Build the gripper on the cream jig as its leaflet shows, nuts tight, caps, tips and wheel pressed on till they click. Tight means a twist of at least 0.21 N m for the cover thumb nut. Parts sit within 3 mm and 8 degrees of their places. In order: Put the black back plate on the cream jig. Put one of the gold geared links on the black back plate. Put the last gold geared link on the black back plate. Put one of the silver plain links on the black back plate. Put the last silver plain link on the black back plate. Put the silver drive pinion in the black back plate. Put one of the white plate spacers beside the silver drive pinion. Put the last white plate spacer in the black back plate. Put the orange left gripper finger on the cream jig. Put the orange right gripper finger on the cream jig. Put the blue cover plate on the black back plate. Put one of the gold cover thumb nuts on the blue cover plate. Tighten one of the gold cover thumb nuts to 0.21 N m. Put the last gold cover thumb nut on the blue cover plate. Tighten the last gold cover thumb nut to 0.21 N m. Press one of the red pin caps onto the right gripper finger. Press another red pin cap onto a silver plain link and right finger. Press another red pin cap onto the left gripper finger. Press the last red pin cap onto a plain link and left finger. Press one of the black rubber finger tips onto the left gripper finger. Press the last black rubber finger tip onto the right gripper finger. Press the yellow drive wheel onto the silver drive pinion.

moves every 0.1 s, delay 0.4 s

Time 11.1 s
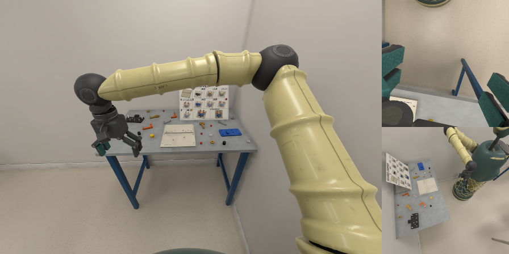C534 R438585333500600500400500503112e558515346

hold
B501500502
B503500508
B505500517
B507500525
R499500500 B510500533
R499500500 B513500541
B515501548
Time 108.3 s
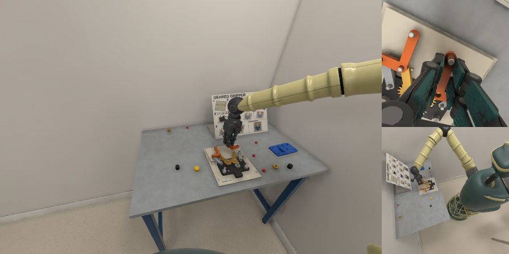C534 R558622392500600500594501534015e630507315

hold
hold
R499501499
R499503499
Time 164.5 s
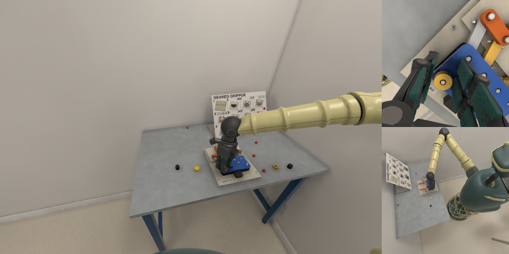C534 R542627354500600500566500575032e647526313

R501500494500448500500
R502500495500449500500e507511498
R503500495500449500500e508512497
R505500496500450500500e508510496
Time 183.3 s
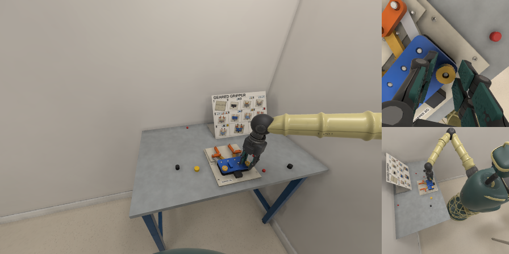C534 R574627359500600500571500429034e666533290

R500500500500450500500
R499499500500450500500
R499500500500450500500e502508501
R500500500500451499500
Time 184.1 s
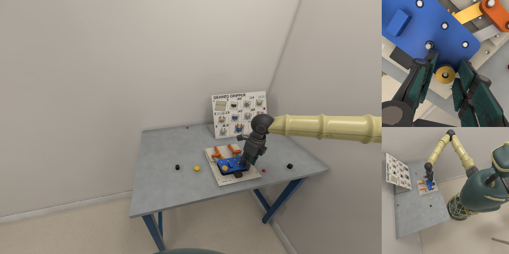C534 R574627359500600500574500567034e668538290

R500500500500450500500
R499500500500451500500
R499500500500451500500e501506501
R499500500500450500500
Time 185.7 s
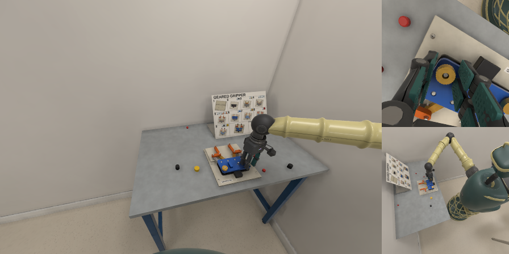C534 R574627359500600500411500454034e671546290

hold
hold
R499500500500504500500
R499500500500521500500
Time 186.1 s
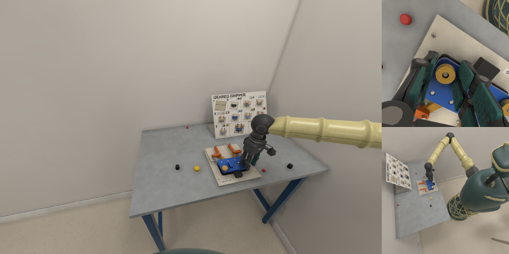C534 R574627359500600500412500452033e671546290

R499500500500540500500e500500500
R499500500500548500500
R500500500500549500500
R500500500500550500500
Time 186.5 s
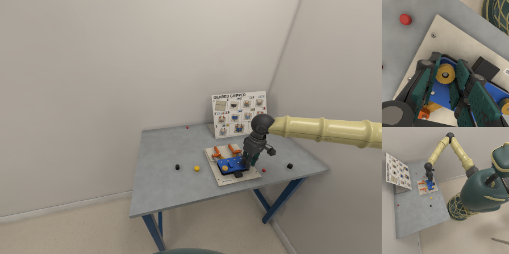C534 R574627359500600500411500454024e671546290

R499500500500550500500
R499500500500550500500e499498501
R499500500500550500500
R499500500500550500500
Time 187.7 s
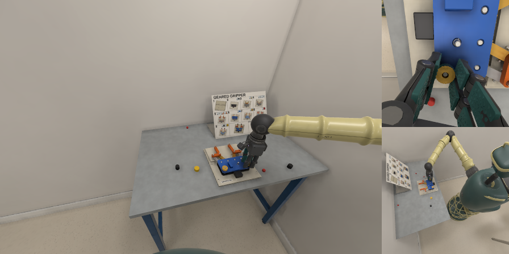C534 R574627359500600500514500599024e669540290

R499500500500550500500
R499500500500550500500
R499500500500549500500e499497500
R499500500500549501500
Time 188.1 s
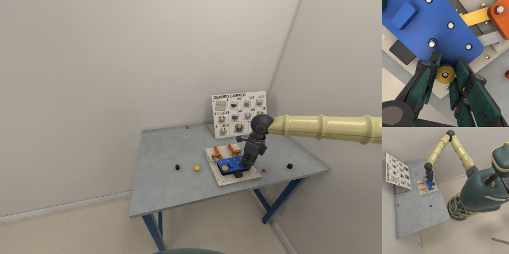C534 R574627359500600500578500563024e668538290

R499500500500550501500
R499500500500550500500
R499500500500550500500
R499500500500550500500e498495500
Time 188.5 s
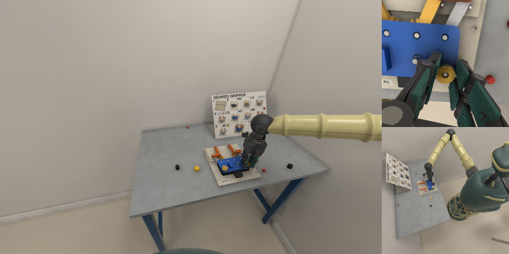C534 R574627359500600500600500492024e667536290

R499500500500550500500
R499500500500550500500
R499500500500535500500
R499500500500514500500
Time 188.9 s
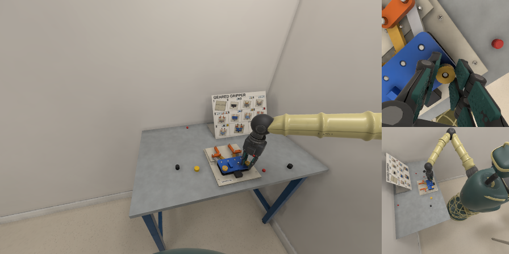C534 R574627359500600500567500426024e666532290

hold
hold
R499500500500500500510
hold
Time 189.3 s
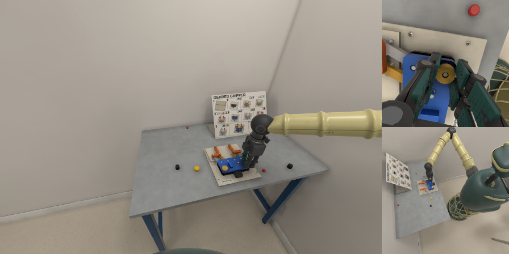C534 R574627359500600500506500400024e665529290

hold
hold
R499499500500492500500
R499499500500472500500
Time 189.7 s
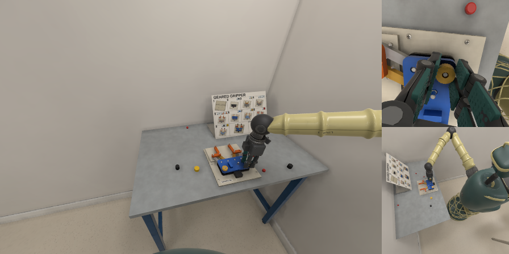C534 R574627359500600500504500400029e664529290

R500500500500456500500e505510499
R500500500500451500500
R500500500500451500500
R500500500500451500500
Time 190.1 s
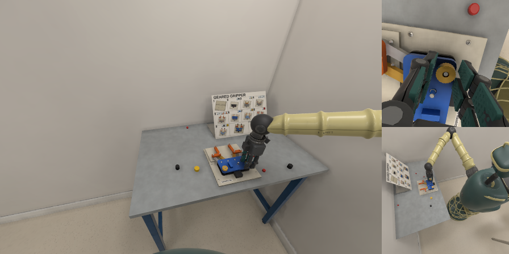C534 R574627359500600500514500401034e664529290

R499500499500450500500e504509500
R499499499500450500500
R500500500500451500500
R500500501501450500500
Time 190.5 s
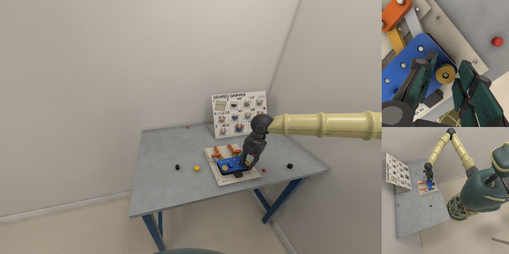C534 R574627359500600500577500436034e666533290

R500500500501450500500e503508499
R500499499500451500500
R499500500500451500500
R499500500500450500500
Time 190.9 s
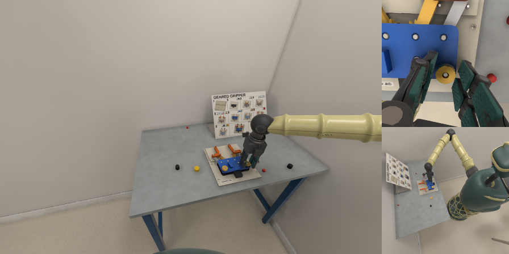C534 R574627359500600500600500507034e667536290

R499500500500450499500e503508501
R500499500500450500500
R500500500500450500500
R500500500500451500500
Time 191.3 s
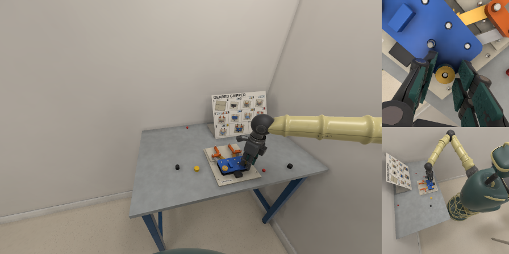C534 R574627359500600500568500573034e668538290

R499499499500451500500
R499499499500450500500
R500500500500450499500e502507501
R500501500500451499500
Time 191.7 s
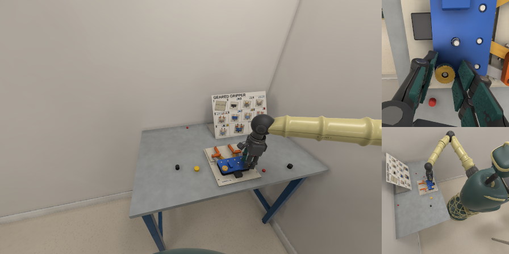C534 R574627359500600500499500600034e669541290

R499500500500450500500
R499499500500450500500
R500500500500451500500
R500500500500451500500
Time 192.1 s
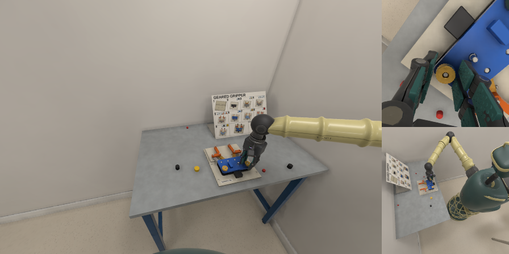C534 R574627359500600500431500572034e670543290

R499500500500450500500e502506500
R499499499500453500500
R499500500500471500500
R499500500
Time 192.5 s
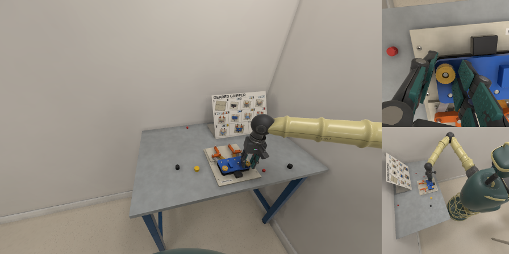C534 R574627359500600500400500505034e670545290

R499500500500499500500
hold
R500499500500500500466
hold
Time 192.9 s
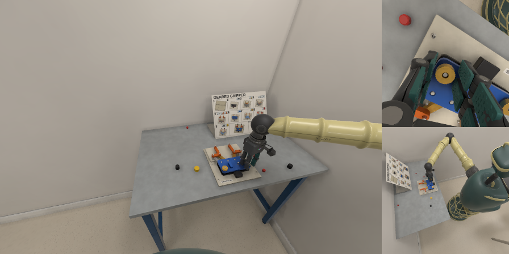C534 R574627359500600500412500453034e671547290

hold
hold
R499500500500504500500
R499500500500521500500
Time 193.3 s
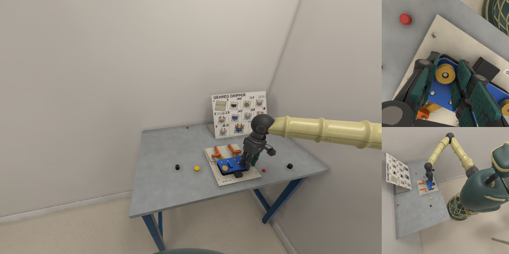C534 R574627359500600500412500452025e671547290

R499500500500539500500
R499500500500548500500
R499500500500550500500e499497500
R499500500500550500500
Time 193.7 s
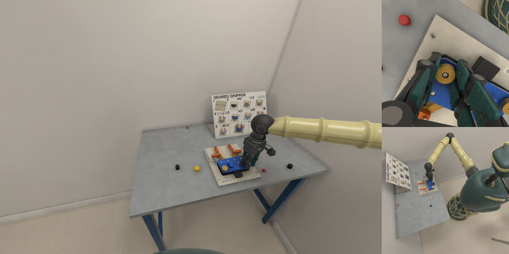C534 R574627359500600500409500458024e671546290

R500500500500550500500
R500500500500550500500e499498500
R500500500500550500500
R499500500500550500500
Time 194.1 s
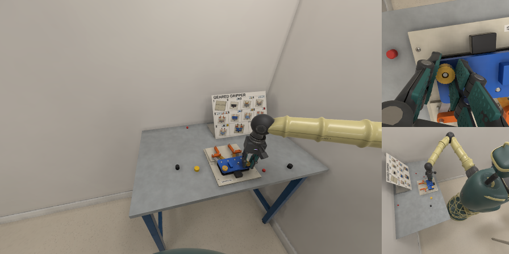C534 R574627359500600500404500529024e670545290

R499500500500549500500
R499500500500549500500
R500500500500550500500e499498500
R500500500500550500500
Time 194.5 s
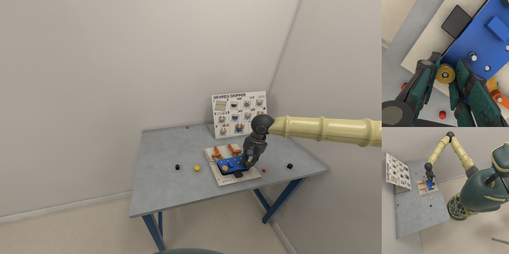C534 R574627359500600500450500587024e670543290

R499500500500550500500
R499500500500550500500
R499500500500550501500
R499500500500550501500e500497499
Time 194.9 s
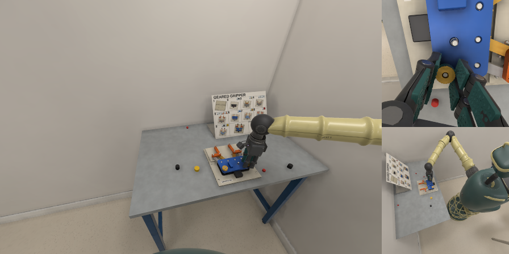C534 R574627359500600500523500597024e669541290

R499500500500550500500
R499500500500550500500
R499500500500549501500
R499500500500549501500e499497499
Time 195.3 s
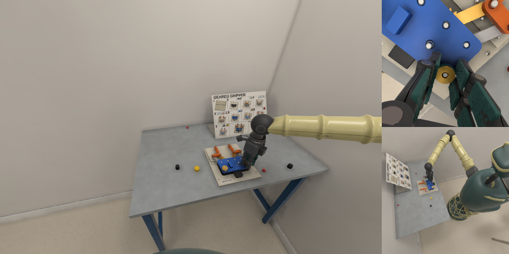C534 R574627359500600500584500555024e668538290

R499500500500550501500
R499500500500550501500
R499500500500550500500
R499500500500550500500e499495499
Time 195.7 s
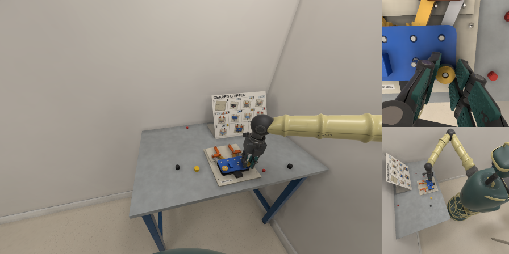C534 R574627359500600500599500483024e667535290

R499500500500551500500
R499500500500550500500
R499500500500534500500
R499500500500513500500
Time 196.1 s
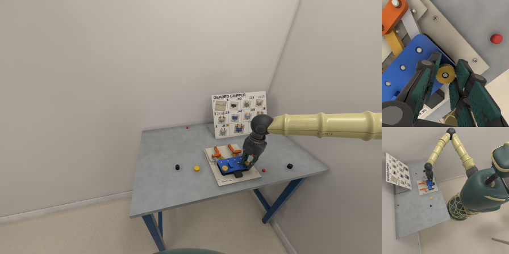C534 R574627359500600500560500420024e666532290

hold
R499500500500500500500
hold
R499500500500500500510
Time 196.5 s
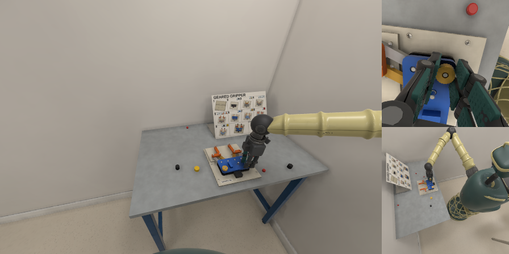C534 R574627359500600500504500400024e665530290

hold
hold
hold
R500499500500498500500
R500499500500482500500
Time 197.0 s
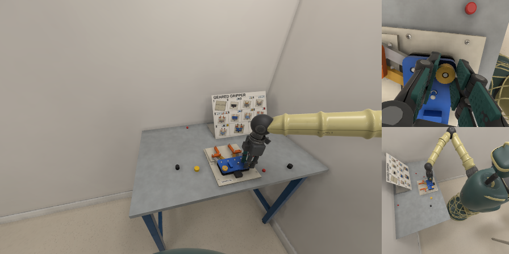C534 R574627359500600500504500400033e664529290

R499500500501461500500e504509499
R499500500501451500500
R500500500500450500500
R500500500500450500500
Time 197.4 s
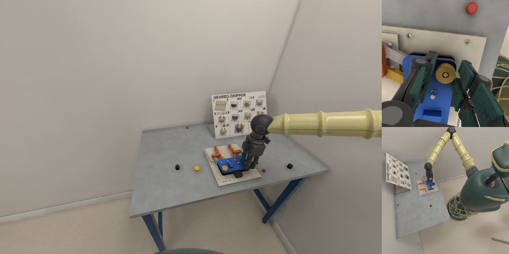C534 R574627359500600500508500400034e665530290

R499500500500450500500e504509500
R499499499500451500500
R500500499500451499500
R500500500500450500500
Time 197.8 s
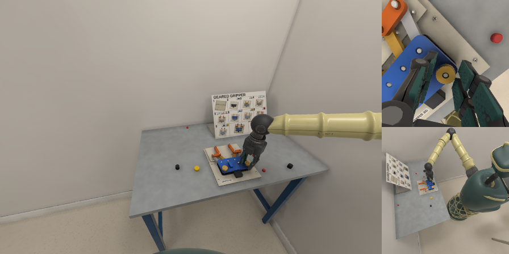C534 R574627359500600500572500431034e666533290

R499499500500450500500e504510500
R500500500500450500500
R500500500500450500500
R499500500500451500500
